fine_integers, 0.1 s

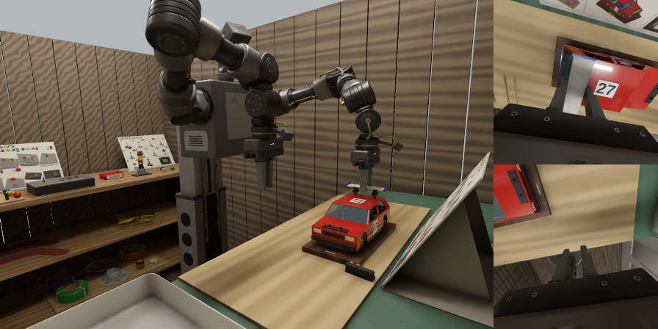R 398 -283 1045, 0 0 -100, -9 -100 0, 19. L 578 33 991, 0 0 -100, -11 -99 0, 31. Base. Camera 787 -906 1215, -58 80 -16, 82 58 -3
39805,-28297,104541,-31376,1391,22,1936,57753,3346,99099,-31353,1707,-30,3082,0,0,0

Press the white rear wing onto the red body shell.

39800,-28275,104547,-31379,1390,21,1936,57734,3474,98981,-31395,1709,-146,36,-5,0,6
